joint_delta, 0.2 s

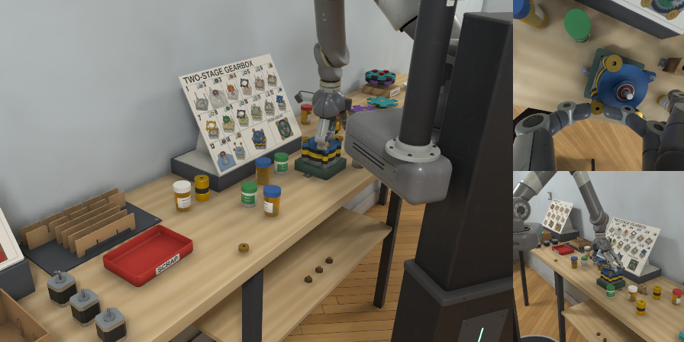R joints -39 41 -38 126 45 28 -4, 501 21 110, 8 -7 -99, 73 -67 11, 17, tips 0 -23 158, 30 118 163, 0 18 160, -30 118 163. Torso joints 894. Base. Camera -662 644 647, 85 -29 -44, -32 -95 1

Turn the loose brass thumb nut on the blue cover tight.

R455529450491513544626485t500503499i500492506m500494498r500495504 B500500500
